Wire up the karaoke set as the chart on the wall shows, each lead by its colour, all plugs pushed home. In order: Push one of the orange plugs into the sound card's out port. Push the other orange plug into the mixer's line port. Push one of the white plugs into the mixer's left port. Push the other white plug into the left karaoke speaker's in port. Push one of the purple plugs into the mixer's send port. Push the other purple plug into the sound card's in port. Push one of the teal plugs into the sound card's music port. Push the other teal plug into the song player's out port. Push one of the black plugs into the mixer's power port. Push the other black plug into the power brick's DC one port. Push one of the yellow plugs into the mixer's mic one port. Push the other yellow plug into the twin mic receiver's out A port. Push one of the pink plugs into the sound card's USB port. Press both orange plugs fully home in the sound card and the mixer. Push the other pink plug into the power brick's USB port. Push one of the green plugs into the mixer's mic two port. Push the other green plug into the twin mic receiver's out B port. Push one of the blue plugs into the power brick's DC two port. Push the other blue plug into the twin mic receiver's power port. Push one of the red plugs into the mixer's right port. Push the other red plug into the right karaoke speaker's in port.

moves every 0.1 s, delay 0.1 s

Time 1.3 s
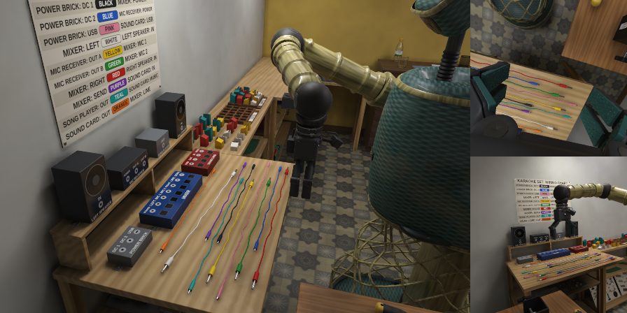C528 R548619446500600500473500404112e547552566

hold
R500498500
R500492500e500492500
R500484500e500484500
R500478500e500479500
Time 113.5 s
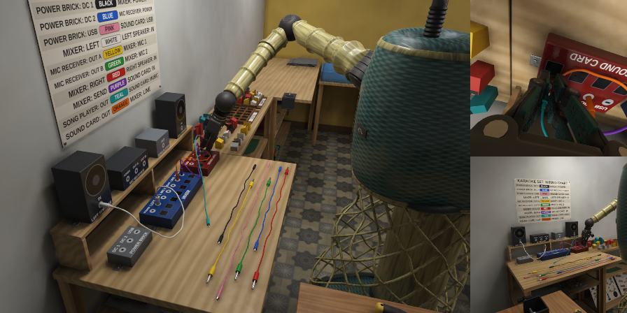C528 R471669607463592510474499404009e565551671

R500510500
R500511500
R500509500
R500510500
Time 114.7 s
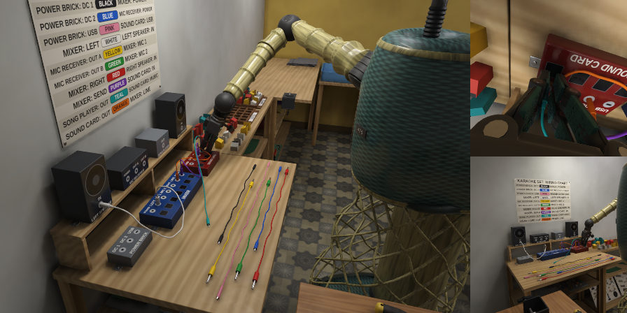C528 R470670607464593509474499404009e564550671

hold
hold
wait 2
R501499500
R501499500
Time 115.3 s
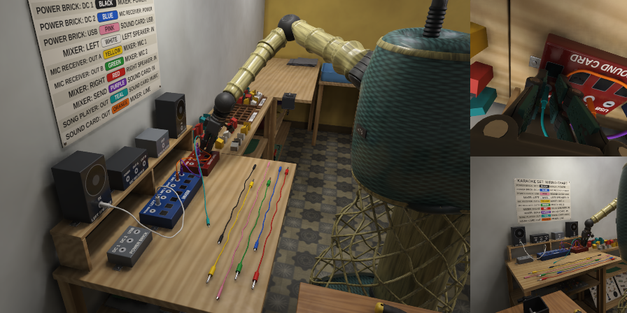C528 R470670607464593509474499404021e564550671

hold
hold
hold
R505488498500500500513
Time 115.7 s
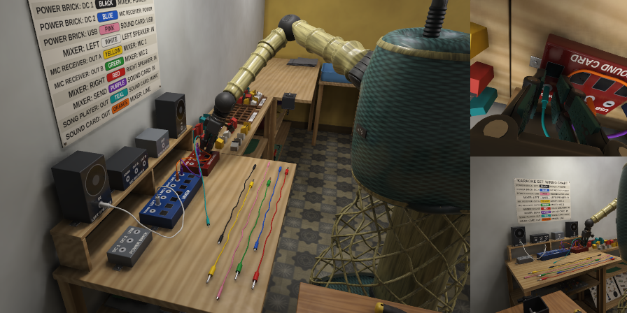C528 R471670607464593509474499404021e564550671

R511476496e523505512
R518463492
R523457487498500500500
R525458478489503497500
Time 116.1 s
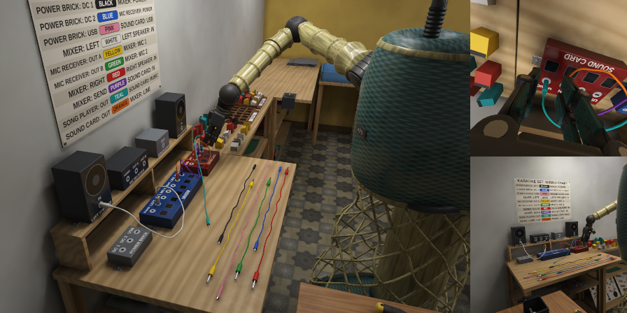C528 R476658605463593508474498404034e573553675

R526465470480506494500
R522476464474508492500
R516487461470509491500
R511494460468510490500
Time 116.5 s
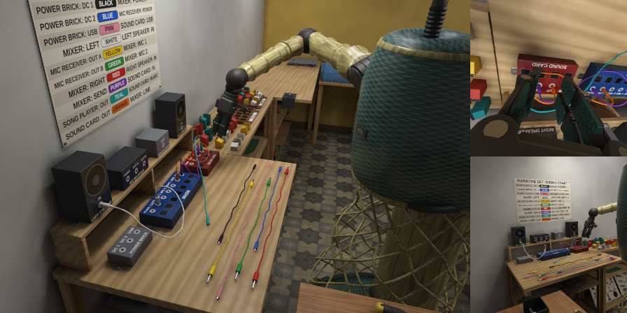C528 R487645592471594483464473411034e588566682

R508496461469510490500
R506498464477507488500e488487497
R504500465486502487500e469465490
R503501462489501485500
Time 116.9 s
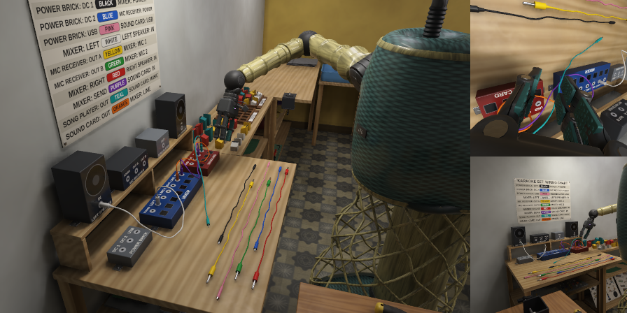C528 R490644579481586453449451430034e589569683

R501502456487504483500
R499502451483507481500
R497503449481509479500e452484476
R493504450481511479500e452486473
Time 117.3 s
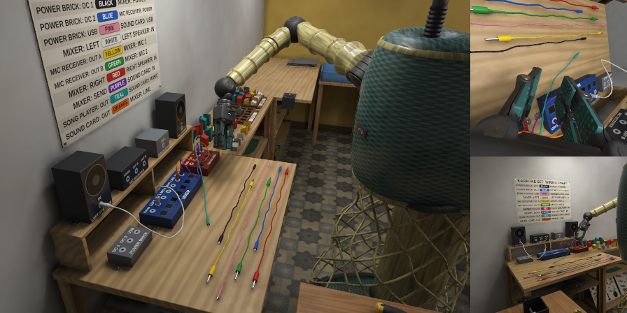C528 R490645558500576436431454445034e570553674

R491504448482512479500e451490470
R490505446483513479500e452499470
R489506445485512480500e453504469
R490508446488511482500e456514469
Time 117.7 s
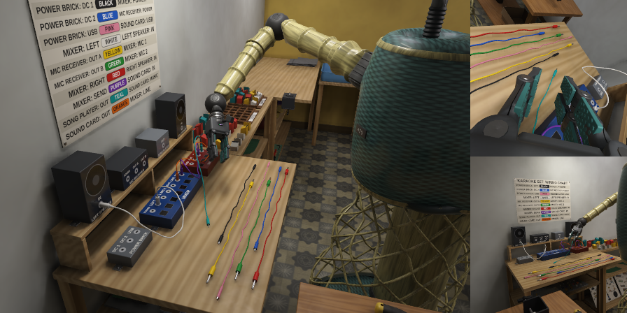C528 R487647538508559420412466466034e549548661

R491512445490510483500
R491514444491509483500
R492519444492507485500
R492525447494506487500
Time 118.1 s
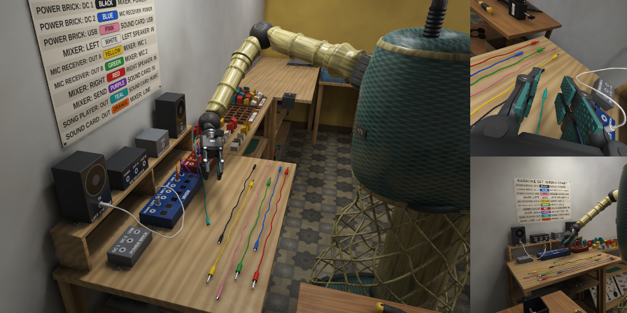C528 R483652512511543410402490483034e531556648

R495531458496505491500
R497535470
R499533482
R500528491500501500500
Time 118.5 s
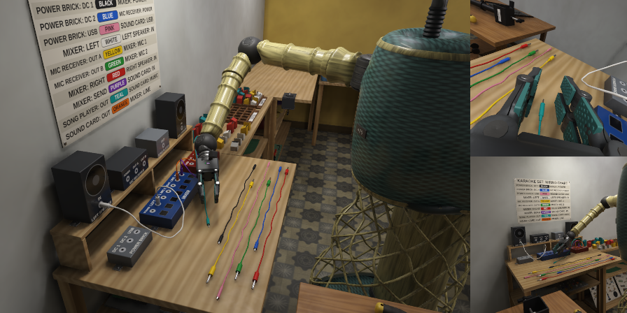C528 R481663497511538408401500488034e519570636

R500518496
R500508499
hold
hold
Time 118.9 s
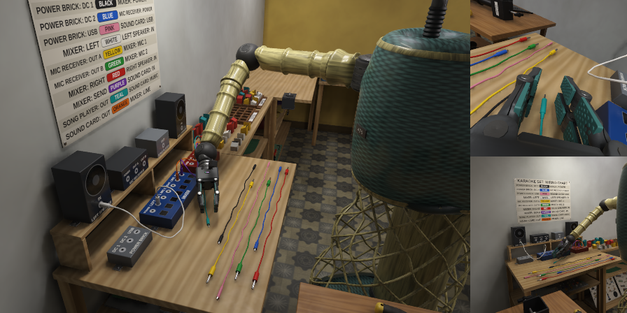C528 R481671494511537408401500489034e517576633

R499505499500499500484
R497510499500498500500
R497513499500497500500
R497514499
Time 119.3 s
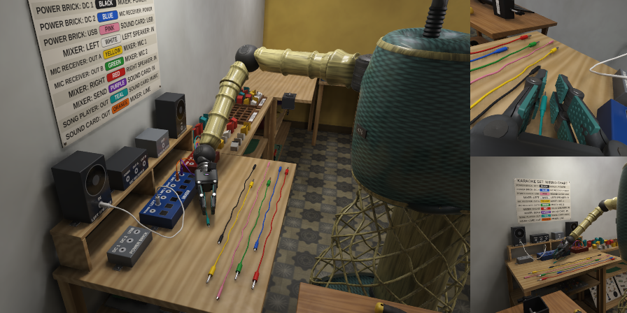C528 R480674494512537408401500487018e516577631

R499513499500499500500e498512496
R500512500
R500509500
R500507500
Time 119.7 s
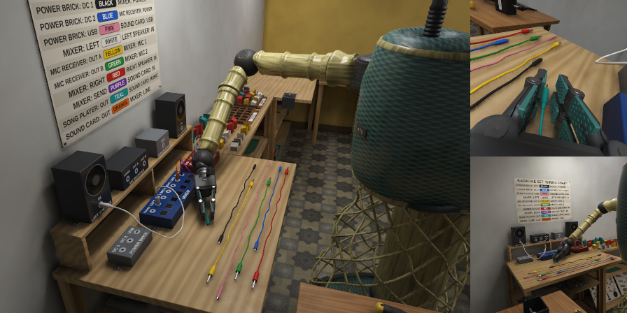C528 R479680494514537408401500485018e515582629

hold
hold
R500502500501500500491
R500502500501500500491
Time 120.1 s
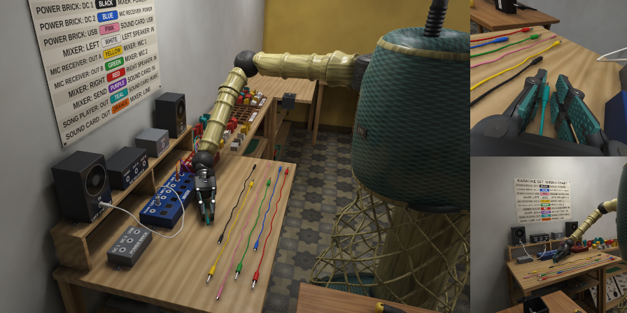C528 R479680494514537408401500485018e515583629

R500502500501500500491
R501501500500500500495
R501501500500500500495
R501501500501500500495
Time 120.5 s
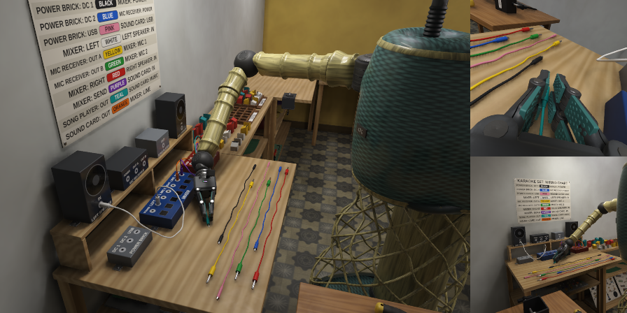C528 R479680494514537408401500485010e515583629

hold
hold
hold
hold
R500489501
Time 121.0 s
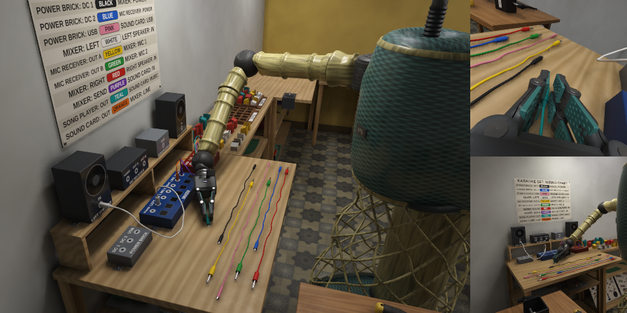C528 R480680494514538408401500485009e515582629

R500475503501502500500
R498462508502509500500
R497457515503516499500
R496458523504523499500
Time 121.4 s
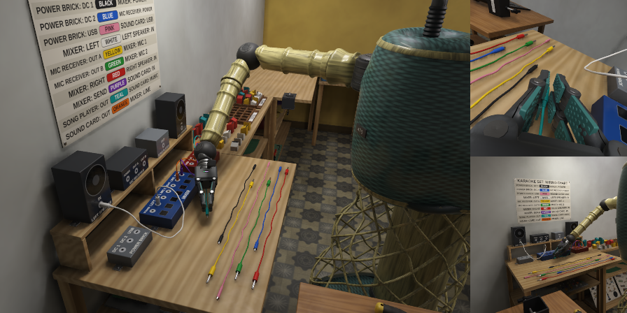C528 R479669497505540408400500494009e518576634

R496463527504527498500
R495469531504530497500
R494474533504531497500
R494479535504532497500e546527537
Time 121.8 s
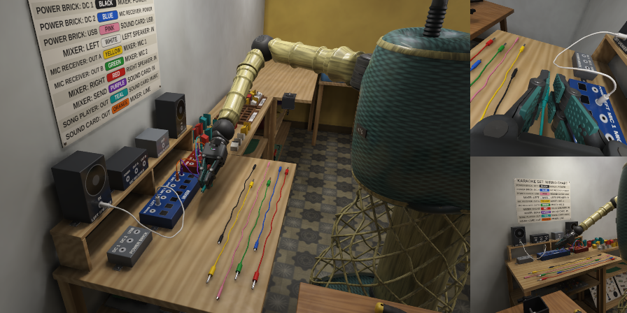C528 R477655507475545414404503529009e534570652

R493482537503534497500e539528528
R492484538503535498500
R492487538502535499500
R492489538502536501500
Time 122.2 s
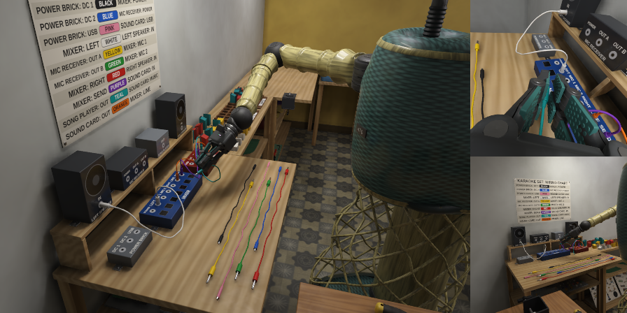C528 R473647525437552442434504575009e550580665

R491491537501536502500
R489492534501536504500
R487494531502536505500
R484495527502535508500
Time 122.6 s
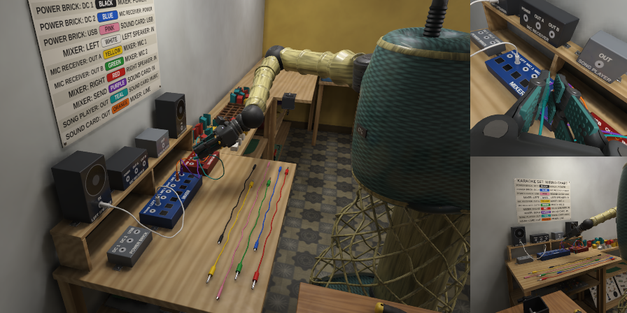C528 R469643542415550482480502598009e551584665

R481497523502533509500e464520470
R477498518502526509500e469516474
R473499513502517507500e477509480
R473499509501509504500
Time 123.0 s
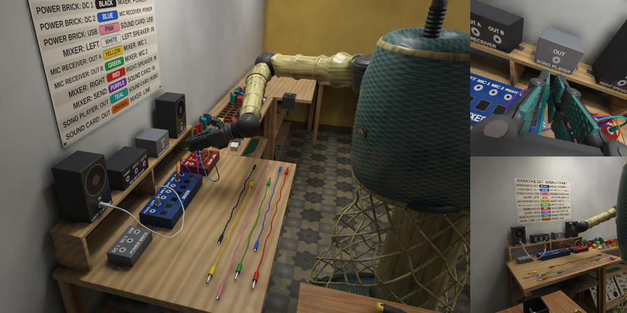C528 R461641552410540520522500598009e539589655

R477500505
R486500502
hold
hold
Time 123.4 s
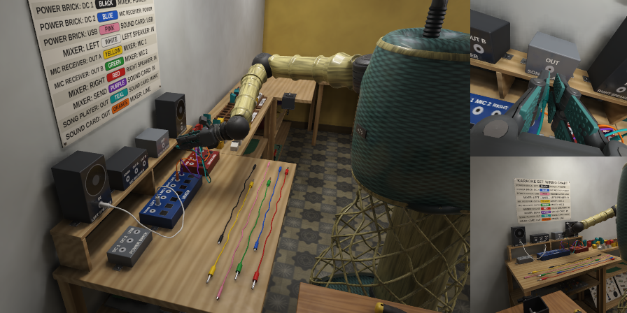C528 R453641554411538525527500596009e535590652

hold
hold
R495500501
R489500503
R485500504
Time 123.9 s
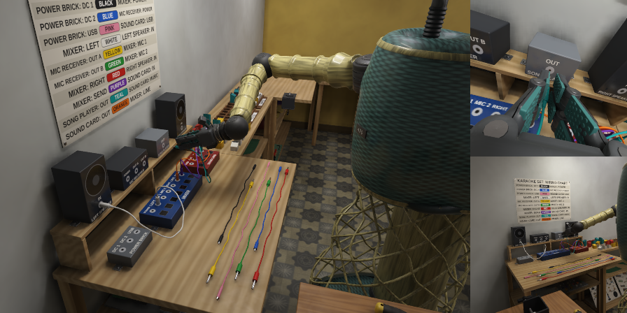C528 R452641554411538525527500596010e535590652

R484500504501500501500
R485500504
R488500503500500500500
R492500503
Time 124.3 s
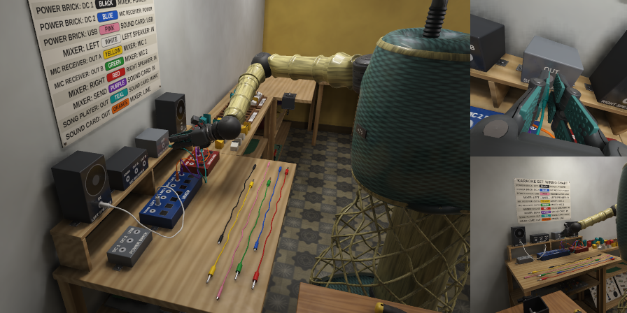C528 R445641556410537525527500596009e535589651

R494500502
R494499501
R494499501
R495499501
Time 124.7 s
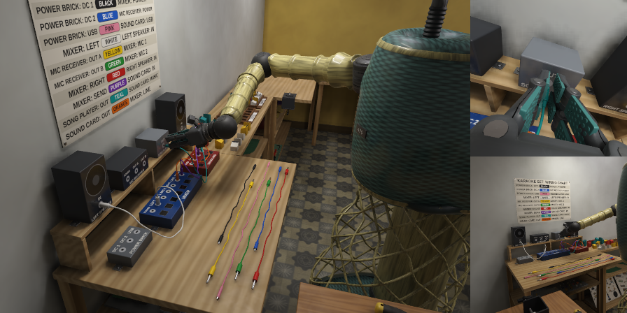C528 R442641557411537525527500596010e534589651

R494500501
R493500502
R493500502
R492499502
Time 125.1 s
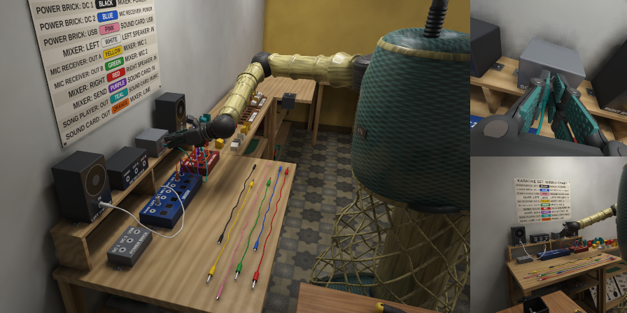C528 R441641557411538525527500596009e534588651

R491500502
R490500503
R491500502
hold
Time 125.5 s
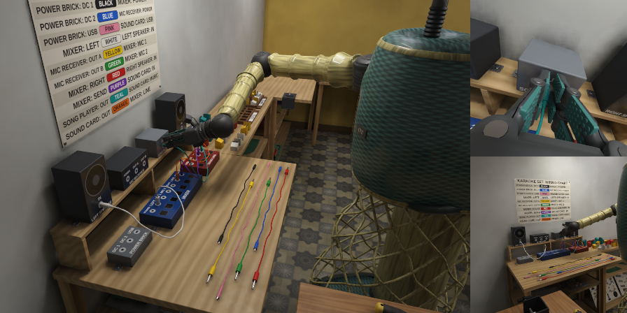C528 R439641558411538525527500596010e534588651

hold
R492500503
hold
hold
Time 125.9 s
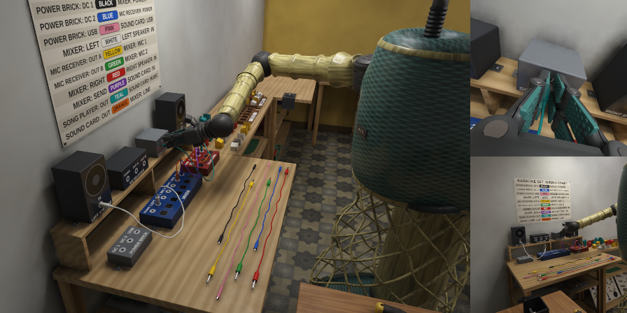C528 R439641558411539525527500596009e534588651

R496500501
R501500500
R502499499
R502499499
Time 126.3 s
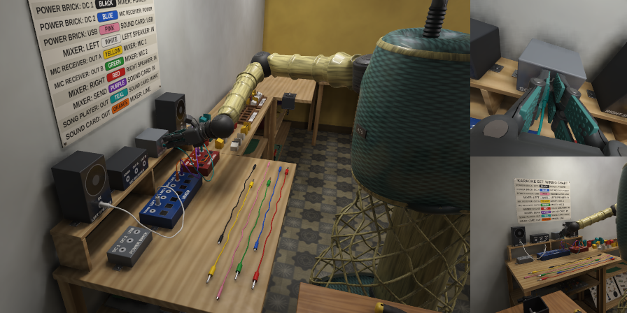C528 R439642558411537525527500596009e534588651

hold
hold
R502499499500500500511
hold
hold
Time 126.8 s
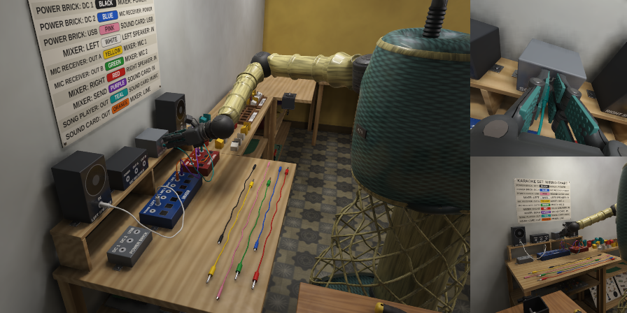C528 R440642558411537525527500596018e534588651

hold
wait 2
R512494496500500500513
R526489491e503501502
R540485486e504501504
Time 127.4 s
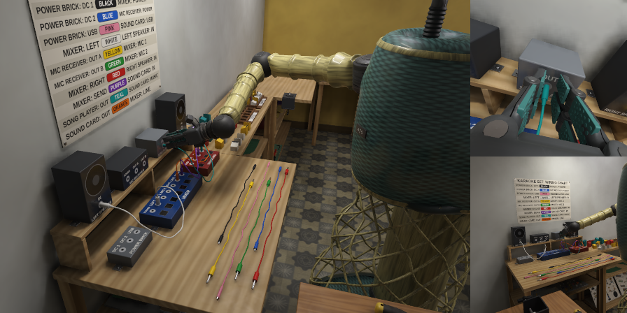C528 R442641557411537525527500596022e534588651

R548484481500497500500e505501504
R550486475498488500500e513496511
R548491469496479499500e521494517
R542498461496473498500e523497519
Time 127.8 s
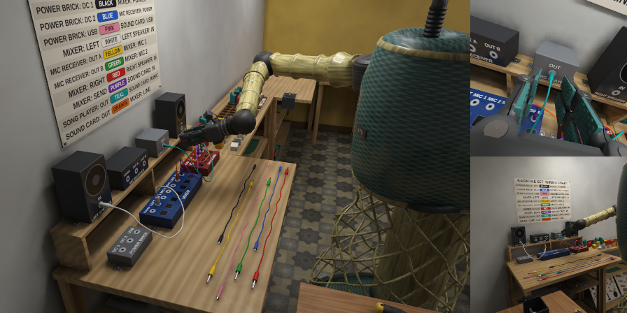C528 R460635549409537517519501598034e538588654

R534505454497469498500
R526511449498467498500
R522514446498466499500
R518515446499466501500
